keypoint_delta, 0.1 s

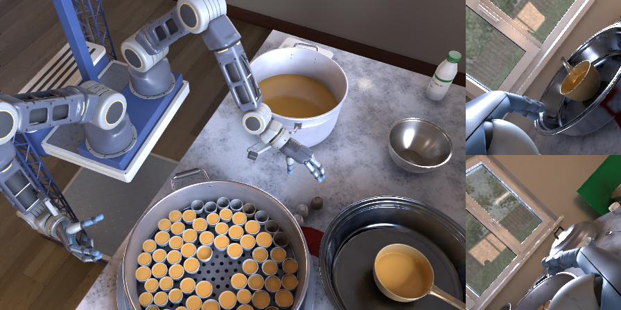R -340 979 480, 98 -15 9, 9 2 -100, 81, tips 13 -11 103, 20 89 104, 5 90 105, -9 34 56. L 201 1032 697, 34 91 -21, -78 40 48, 81, tips 13 11 103, 20 -89 104, 5 -89 105, -9 -34 56. Camera 1973, 0 80 60, 100 1 0

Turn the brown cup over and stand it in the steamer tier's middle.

R500500500499500500500500500t500500500i500500500m500500500r500500500 L513525485500498535492512513t500500500i500500500m500500500r500500500
